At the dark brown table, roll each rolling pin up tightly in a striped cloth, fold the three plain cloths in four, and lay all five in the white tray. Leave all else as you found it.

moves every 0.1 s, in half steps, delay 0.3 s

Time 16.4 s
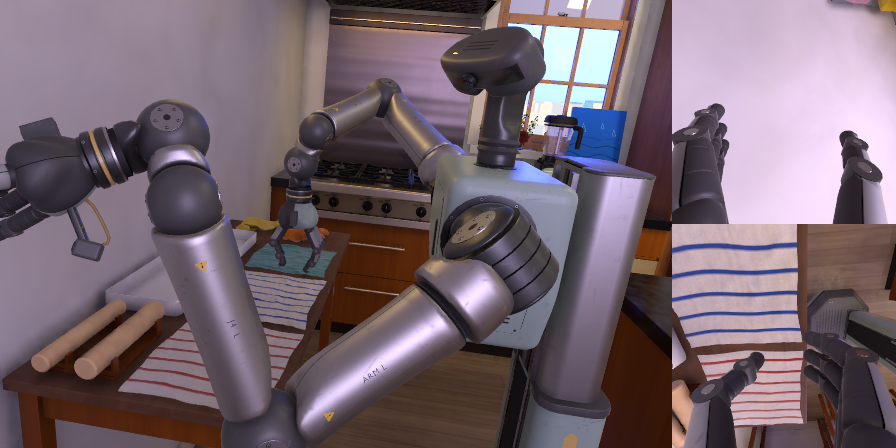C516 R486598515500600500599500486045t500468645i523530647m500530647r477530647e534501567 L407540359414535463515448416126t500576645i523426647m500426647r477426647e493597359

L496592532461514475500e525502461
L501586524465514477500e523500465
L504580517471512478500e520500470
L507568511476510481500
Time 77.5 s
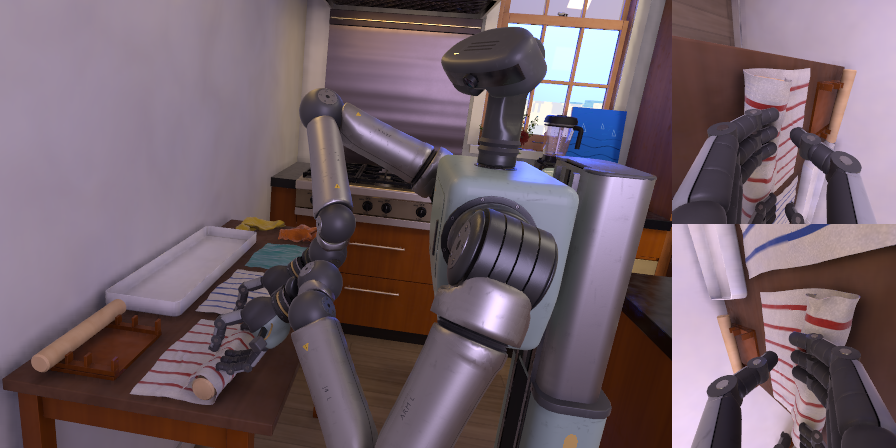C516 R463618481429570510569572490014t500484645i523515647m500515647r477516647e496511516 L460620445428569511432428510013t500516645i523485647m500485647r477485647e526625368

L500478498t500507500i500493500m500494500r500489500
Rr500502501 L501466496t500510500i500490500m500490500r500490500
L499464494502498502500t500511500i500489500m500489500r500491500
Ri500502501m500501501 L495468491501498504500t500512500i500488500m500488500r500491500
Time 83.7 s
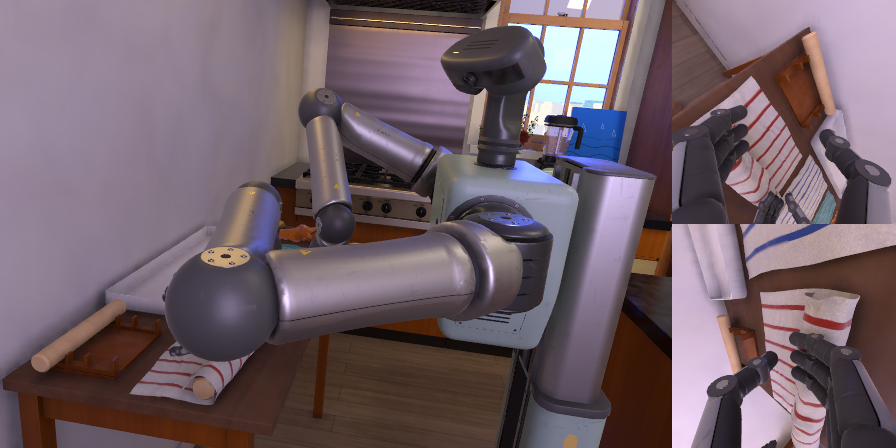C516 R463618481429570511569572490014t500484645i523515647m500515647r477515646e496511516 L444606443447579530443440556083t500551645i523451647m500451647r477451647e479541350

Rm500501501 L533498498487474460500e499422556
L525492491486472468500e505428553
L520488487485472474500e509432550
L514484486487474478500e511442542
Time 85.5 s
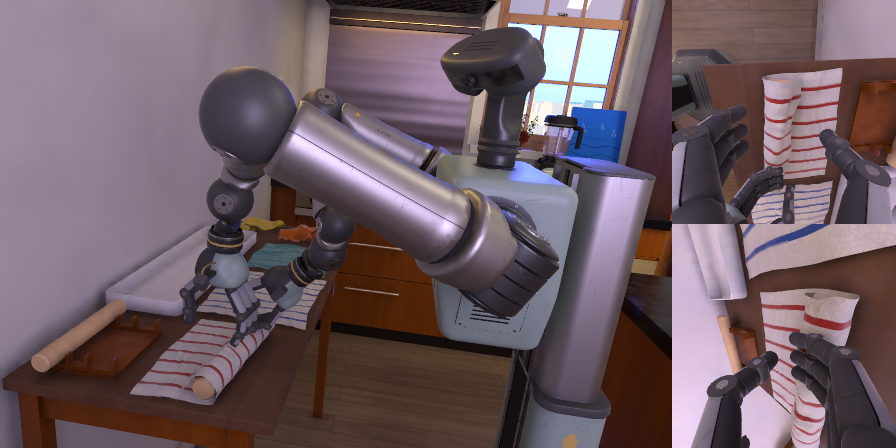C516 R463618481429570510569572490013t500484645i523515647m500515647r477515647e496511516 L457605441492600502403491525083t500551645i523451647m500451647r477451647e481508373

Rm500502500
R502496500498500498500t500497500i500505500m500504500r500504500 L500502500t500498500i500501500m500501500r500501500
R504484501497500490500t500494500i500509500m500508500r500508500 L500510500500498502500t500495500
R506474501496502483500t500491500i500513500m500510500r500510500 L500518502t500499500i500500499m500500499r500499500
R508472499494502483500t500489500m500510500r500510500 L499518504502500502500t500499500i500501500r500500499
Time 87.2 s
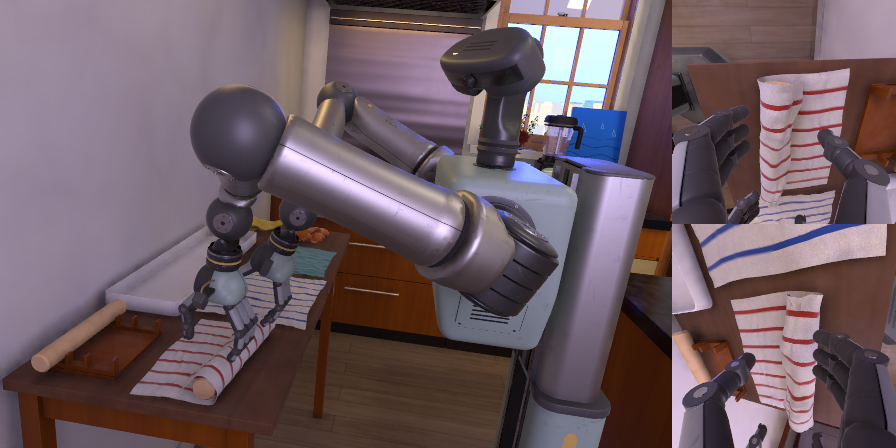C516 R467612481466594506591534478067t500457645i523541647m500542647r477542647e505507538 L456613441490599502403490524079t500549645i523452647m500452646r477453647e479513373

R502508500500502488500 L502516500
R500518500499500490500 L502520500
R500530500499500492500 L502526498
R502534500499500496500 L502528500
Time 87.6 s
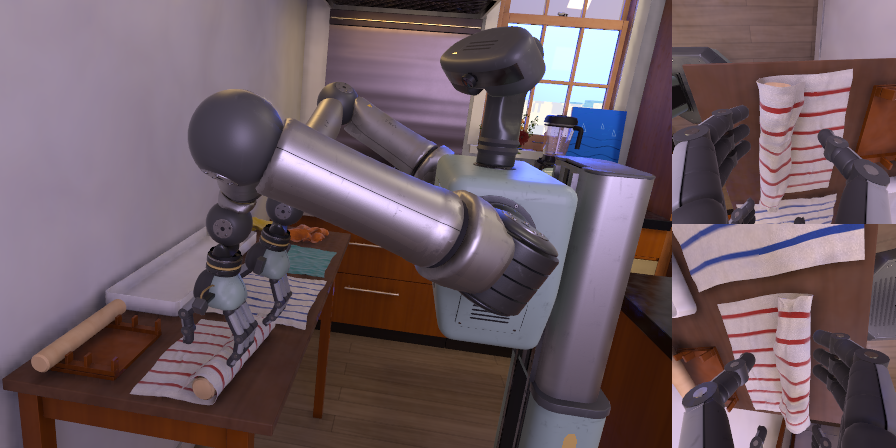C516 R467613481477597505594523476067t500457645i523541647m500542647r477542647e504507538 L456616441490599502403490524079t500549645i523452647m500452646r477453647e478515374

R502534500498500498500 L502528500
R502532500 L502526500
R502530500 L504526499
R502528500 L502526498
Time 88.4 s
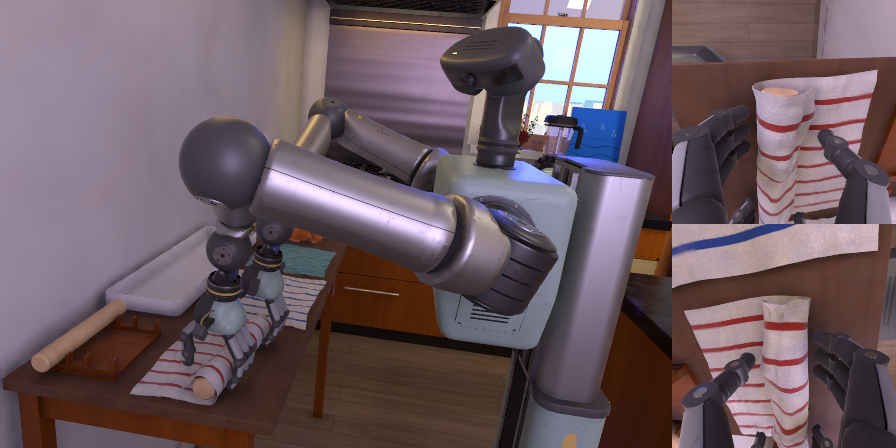C516 R467626481483598504595517476067t500457645i523541647m500542647r477542647e500517537 L456628441490600502403490524079t500549645i523452647m500452646r477453647e475521376

hold
hold
R502500500
L500498500
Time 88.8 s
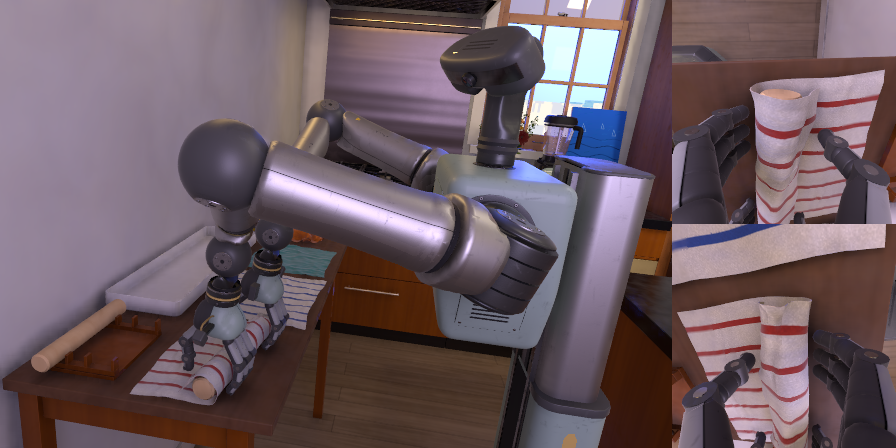C516 R467627481483598504595517476067t500457645i523541647m500542647r477542647e500517537 L456629441490599502404490524079t500549645i523452647m500452646r477453647e475521376

hold
hold
R502498498500500502500t500501500i500499500m500499500r500499500 L504498499501500504500t500499500i500501500m500501500r500501500
R504498499501500506500t500504500i500496500m500495500r500496500 L506498499501500506500t500495500i500504500m500505500r500505500
R504498499503500508500t500508500i500492500m500492500r500492500 L506498499501500504500t500492500i500507500m500508500r500508500
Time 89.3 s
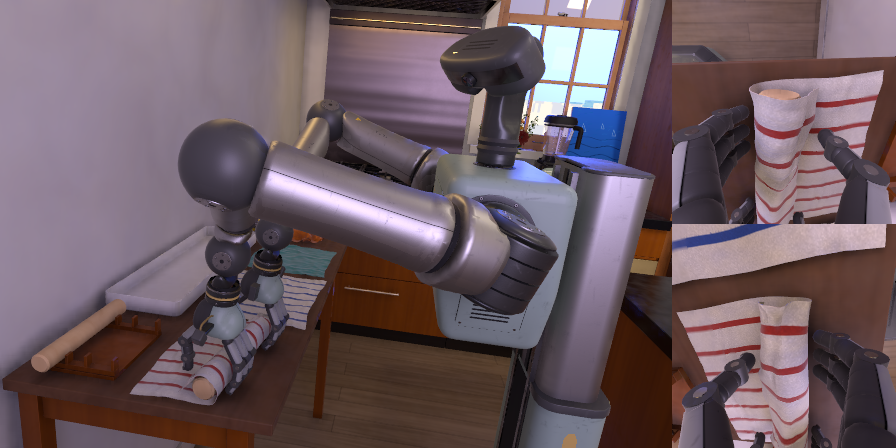C516 R467628481483598504595517476067t500457645i523541647m500542647r477542647e500517537 L456629441490599502403490524079t500549645i523452647m500452646r477453647e475521376

R504498501503500508500t500511500i500489500m500489500r500489500 L506498499501500504500t500489500i500510500m500511500r500510500
R504500501501500506500t500512500i500488500m500489500r500488500 L506500497501500506500t500491500i500511500m500512500r500511500
R504500499501500506500t500512500i500488500m500488500r500488500e499496492 L506500499501500506500t500492500i500512500m500512500r500512500
R504500499501500508500t500504499i500497499m500498499r500498499 L506498499501500506500t500491500i500512500m500512500r500512500
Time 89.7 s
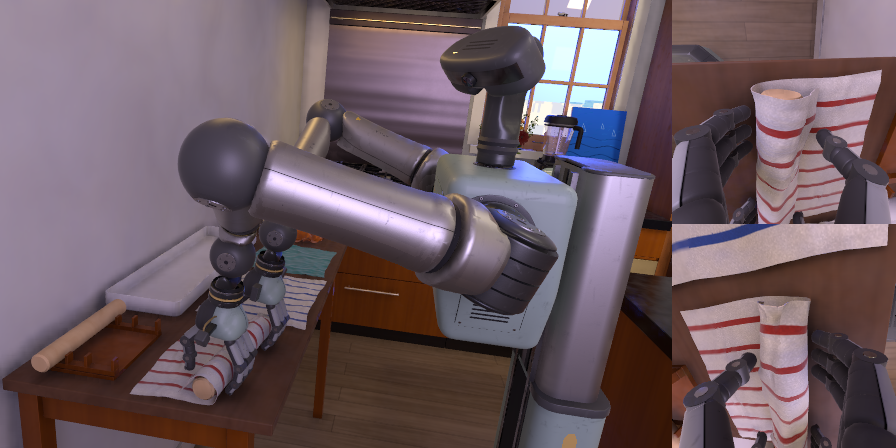C516 R467627481479598505595522476058t500461645i523537647m500537647r477537647e499517537 L456629441487599503404486524069t500545645i523457647m500458646r477458647e475521375

R504498499503500508500t500510498i500494499m500495499r500495499 L506498499501500506500t500489500i500512500m500511500r500511500
R504498501503500506500t500516496i500491498m500492498r500492498 L506498499501500504500t500488500i500506500m500505500r500505500
R504498501501500506500t500516496 L506500499501500504500t500494500i500505500m500505500r500505500
R504498501i500491498 Lt500495498i500503499m500503499r500503499
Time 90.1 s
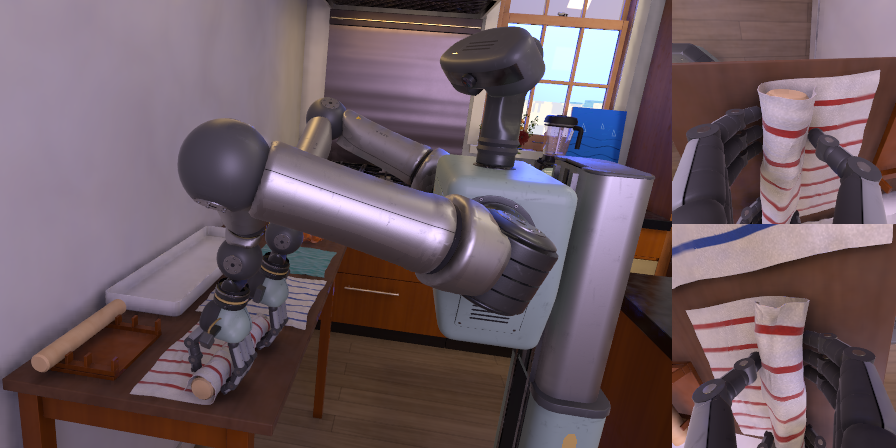C516 R468628481473596506593527476043t500468646i523529647m500528647r477529647e499516535 L457629441482598504405482524046t500535645i523470647m500471647r477471647e475521374

Lt500490497i500507498m500506498r500507498
Lt500484496i500509498m500509498r500509498
Lt500483496i500509498r500509498
hold
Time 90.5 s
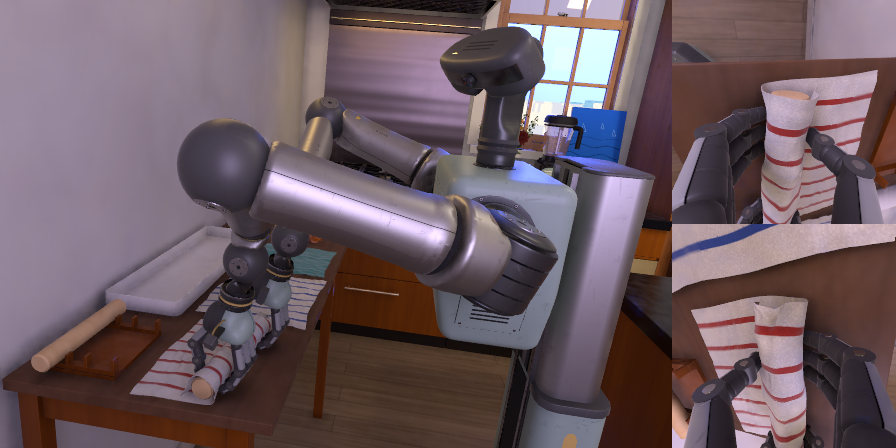C516 R468628481470595507592531476042t500468645i523529647m500528647r477528647e499516534 L458629441480598505405479524043t500533646i523473647m500473647r477473647e476521374

hold
hold
hold
hold
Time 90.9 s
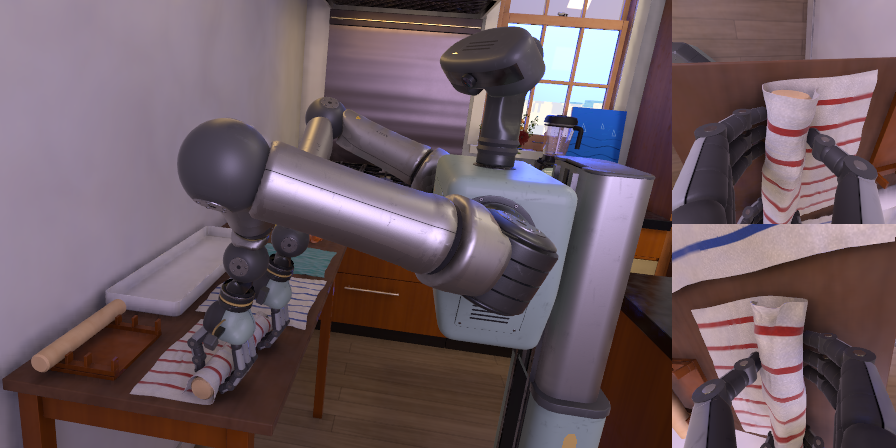C516 R468628481470595507592531476042t500468645i523528647m500528647r477528647e499516535 L458629441480598505405479524042t500533645i523474647m500474647r477473647e476521374

hold
R500498502499500494500 L500500500499500494500
R498496502498500486500 L498500500496500485500
R496496501496500483500 L496500499494498483500
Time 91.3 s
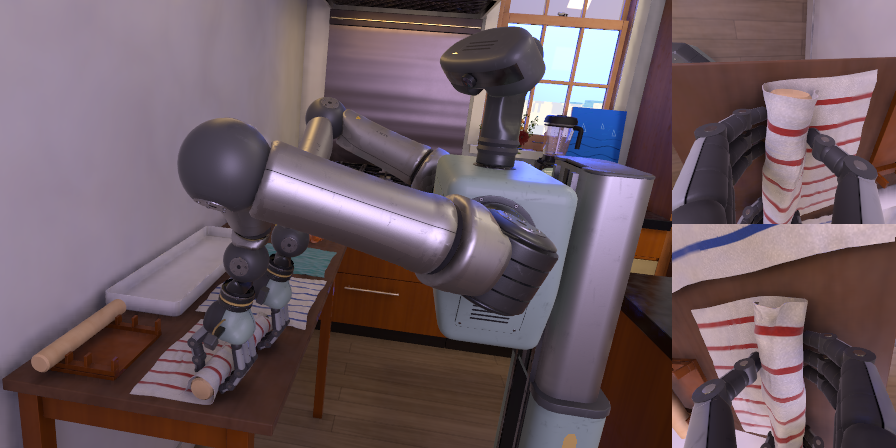C516 R468628481470595507592531476042t500468645i523528647m500528647r477528647e499516535 L458629441480598505405479524042t500533645i523474647m500474647r477473647e476521374

R496498503496500483500 L496500501496498483500
R497498504496500483500 L496500499496500483500
R498496502496500483500 L496500499496500483500
R498496502496500483500 L496500499494500483500
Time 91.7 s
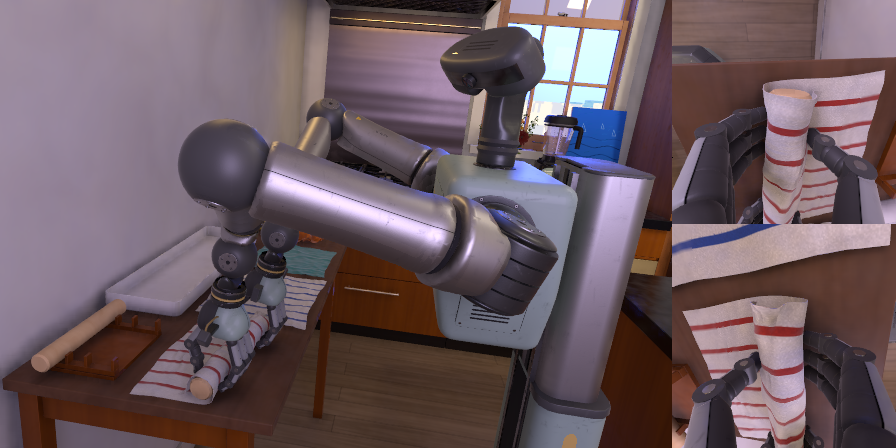C516 R467628482482598505595519476042t500468645i523528647m500528647r477528647e500517537 L457629441491600502403491524042t500533645i523474647m500474647r477473647e475522376

R496496501494500483500 L494500499494500481500
R496496501494500483500 L494502499496500481500
R496498501496500483500 L496502499496500483500
R496498501498500484500 L496502497496500483500
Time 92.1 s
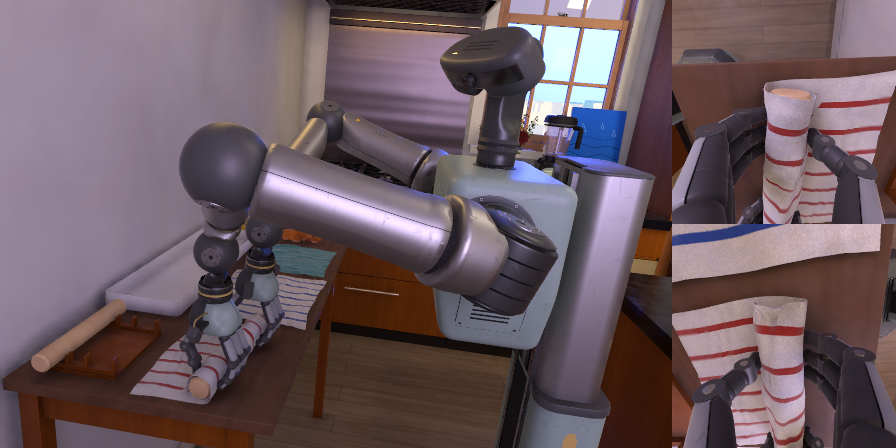C516 R466628482495600501597506476042t500468645i523528647m500528647r477528647e499518538 L456629441505600498403505525042t500533645i523474647m500474647r477473647e474523380

R496498501496500483500 L496502499496500483500
R496496501496500485500 L496502499494500483500
R496496501496500485500 L496502499494500483500
R496496501496500483500 L496500499496500483500
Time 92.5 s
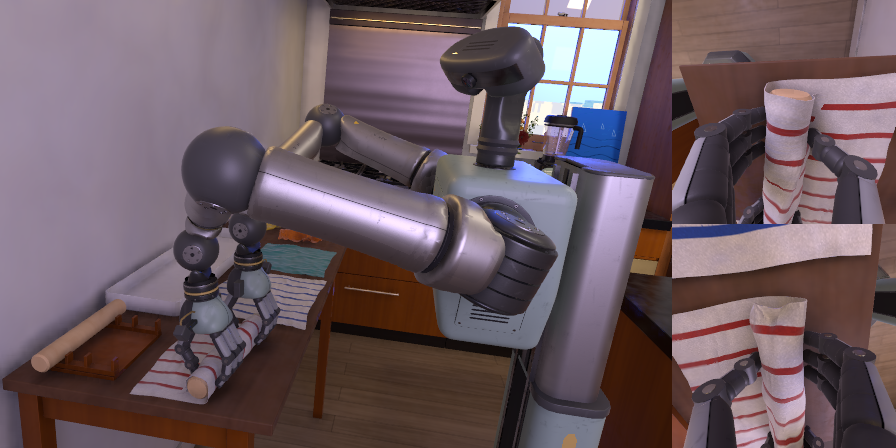C516 R465628482508600498597492476042t500468645i523528647m500528647r477528647e498520537 L455629442517598496405518524042t500533645i523474647m500474647r477473647e473525385

R498496502496500483500 L496500497496500483500
R498498502496500483500 L498500498494500483500
R496498501496500483500 L498500500494500483500
R496496503496500483500 L498500500496500483500e504510559
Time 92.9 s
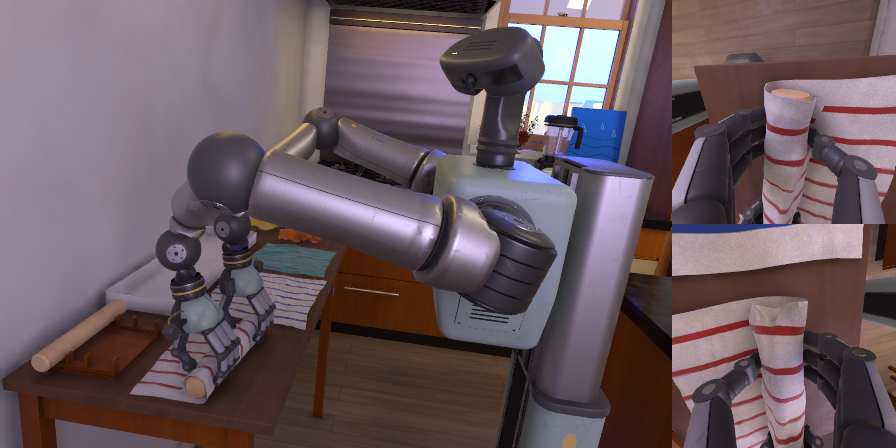C516 R464627482520598495595479476042t500468645i523528647m500528647r477528647e497522534 L454629442530595492408531523042t500533645i523474647m500474647r477473647e473527392

R496496501496500483500 L498500498496500483500
R498498502496500483500 L498502498494500483500t500484496e511514570
R498498502496502485500 L498500500496500483500
R498496502 L500500498497500490500
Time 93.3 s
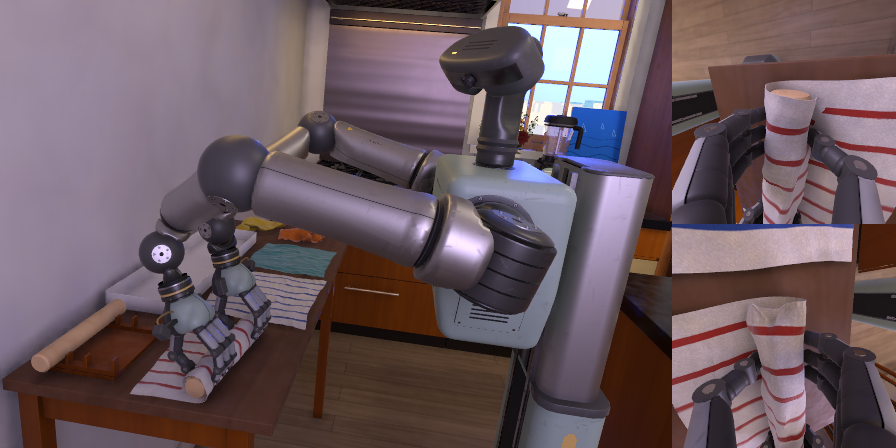C516 R463627483533594492591466478042t500468645i523528647m500528647r477528647e494524529 L453628442542590489412543522042t500533645i523474647m500473647r477473647e474528403

R500498500500500498500 L502502498
hold
hold
hold
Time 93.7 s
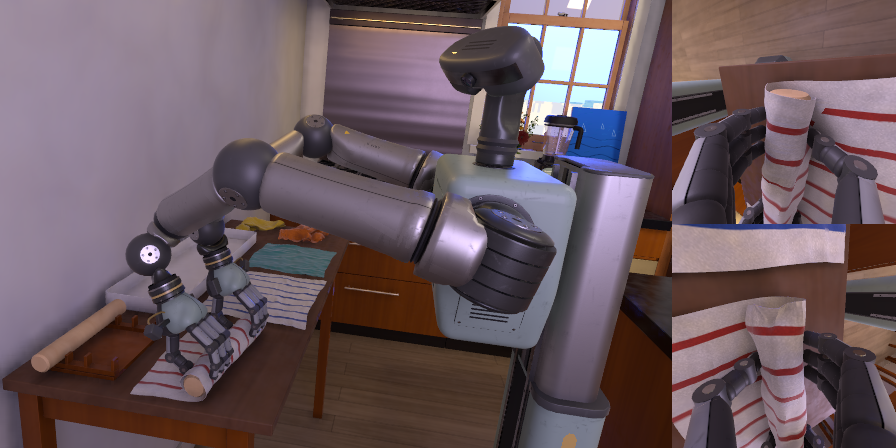C516 R462627483539591490589459478042t500468645i523528647m500528647r477528647e493526526 L452628443548587488416550521042t500532645i523473647m500473647r477473647e476530412

hold
hold
hold
hold
hold
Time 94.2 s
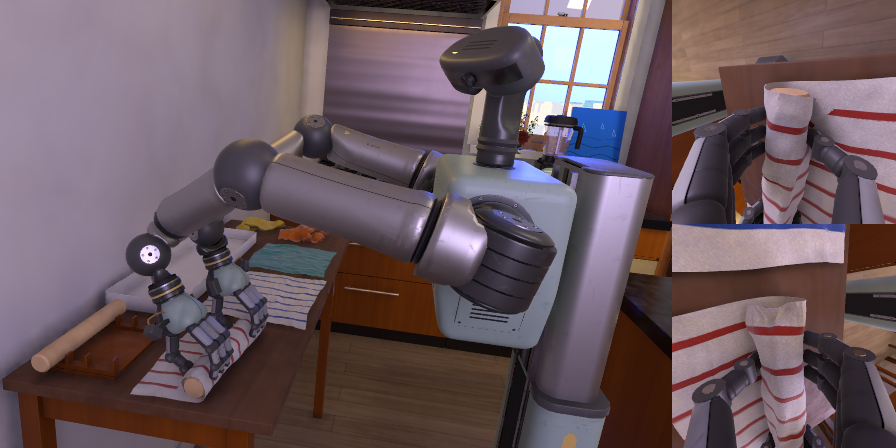C516 R463627483539591490589459478042t500468645i523528647m500528647r477528647e493526526 L452628442548587488416550521041t500532645i523473647m500473647r477473647e476530412

hold
hold
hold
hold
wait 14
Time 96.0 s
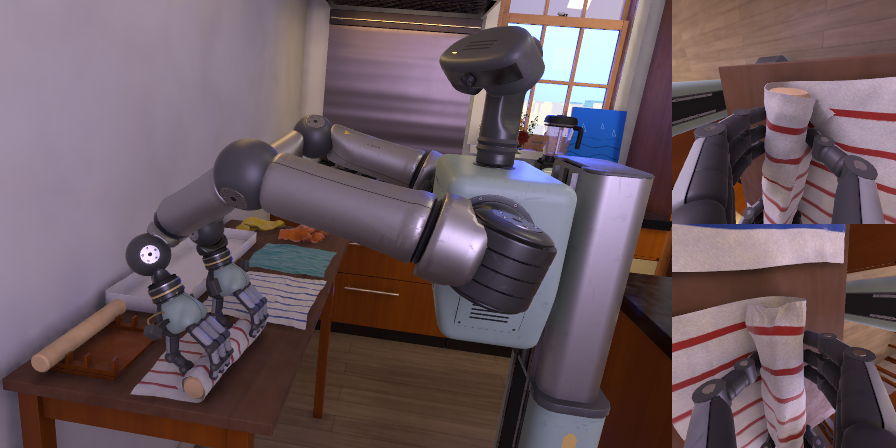C516 R463627483539591490589459478042t500468645i523528647m500527647r477528647e493526526 L452628442548587488416550521042t500532645i523473647m500473647r477473647e476530412

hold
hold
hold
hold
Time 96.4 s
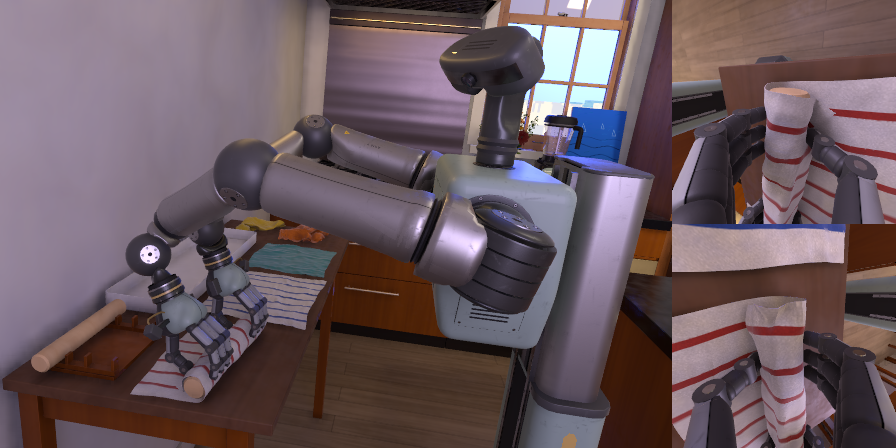C516 R463627483539591490589459478042t500468645i523528647m500527647r477528647e493526526 L452628442548587488416550521041t500532645i523473647m500473647r477473647e476530412

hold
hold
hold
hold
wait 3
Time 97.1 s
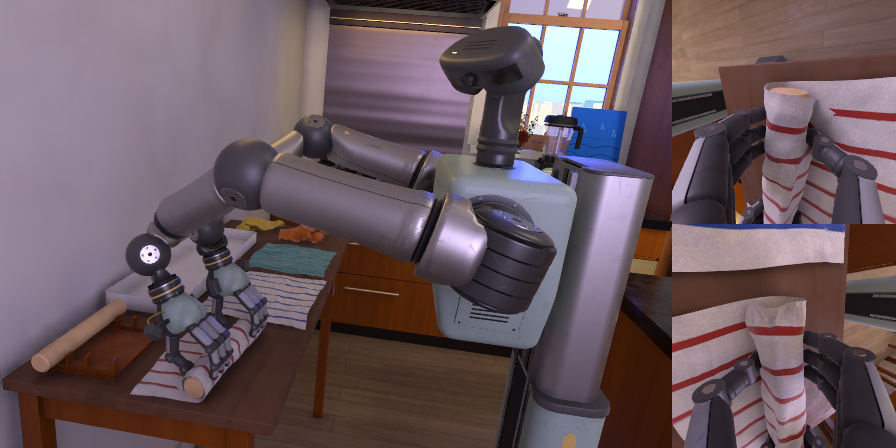C516 R463627483539591490589459478042t500468645i523528647m500527647r477528647e493526526 L452628442548587487416550521042t500532645i523473647m500473647r477473647e476530412

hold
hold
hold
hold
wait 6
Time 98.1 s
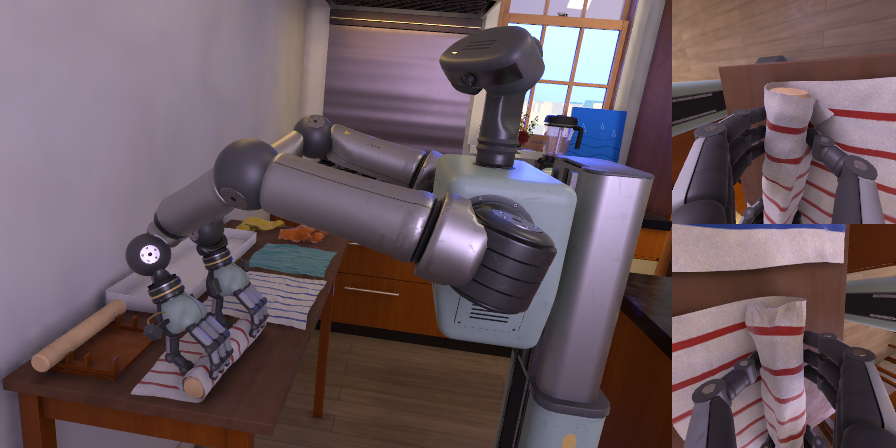C516 R463627483539591490589459478042t500468645i523528647m500527647r477528647e493526526 L452628442548587487416550521041t500532645i523473647m500473647r477473647e476530412

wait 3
R504498501503500508500i500492498m500493499
R504498499506500519500t500508497i500498499m500499499r500498499
R504496499507500523500t500496499i500508500m500509500r500508500
R502496498507500525500t500488499i500515500m500515500r500514500e513480522
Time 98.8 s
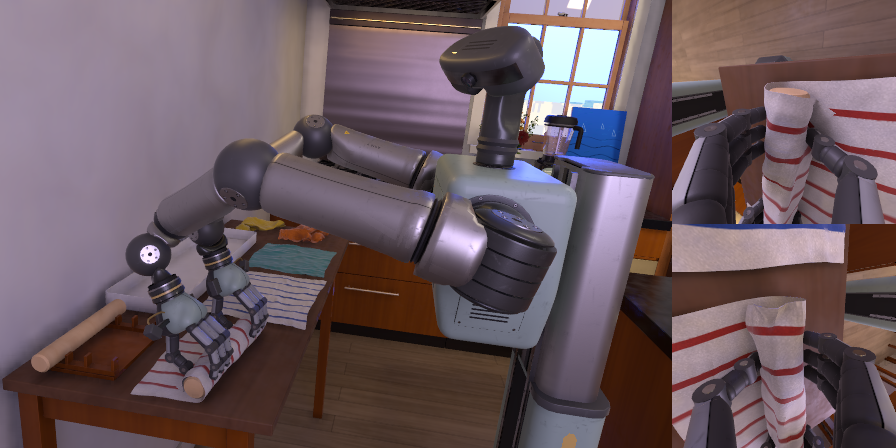C516 R463627483537592490590462478042t500468645i523528647m500527647r477528647e493525527 L452628442548587488416550521041t500532645i523473647m500473647r477473647e476530412

R502498498505500523500t500486500i500515500m500515500r500514500
R503498496505500523500i500509500m500509500
R501498494505500523500t500495500r500504500
R501498492505500523500
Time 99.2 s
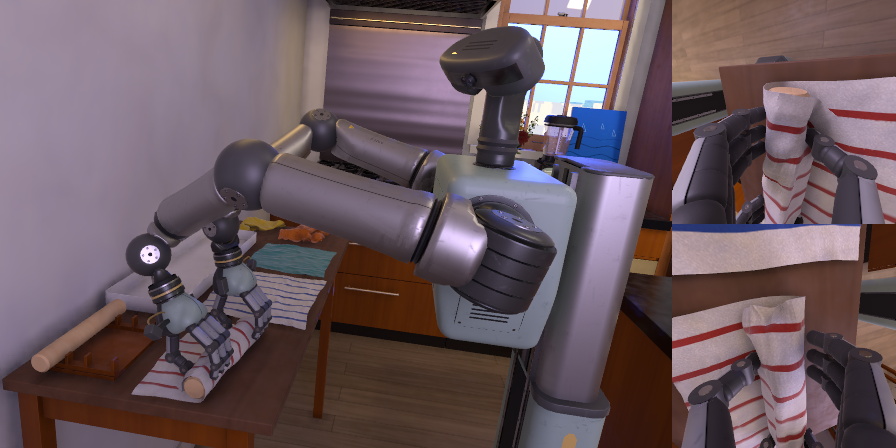C516 R462627483520598495595479476061t500460645i523539647m500539647r477539647e496521533 L452628442548587487416550521041t500532645i523473647m500473647r477473647e476530412

R501498490507500523500
R502498488507500523500
R500500484505500523500
R501500480505500523500
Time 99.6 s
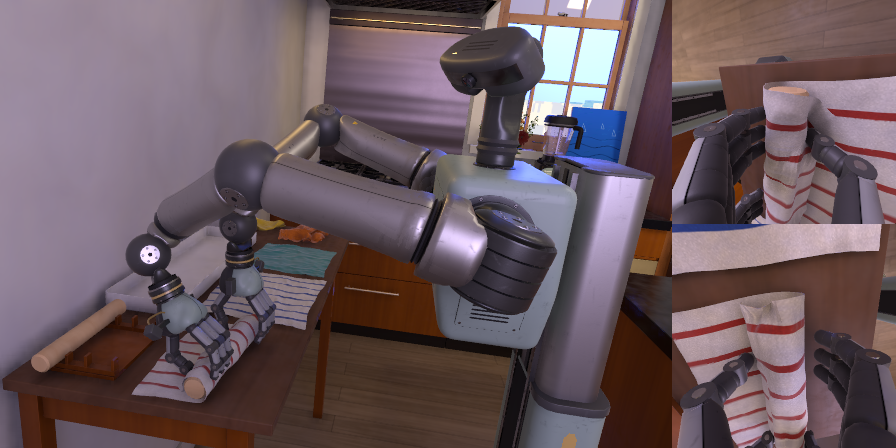C516 R462627481503600499597497476069t500456645i523542647m500543647r477543647e498519535 L452628442548587487416550521041t500532645i523472647m500473647r477473647e476530412

R499498474505500523500
R500498472505500521500
R501498480504500513500
hold
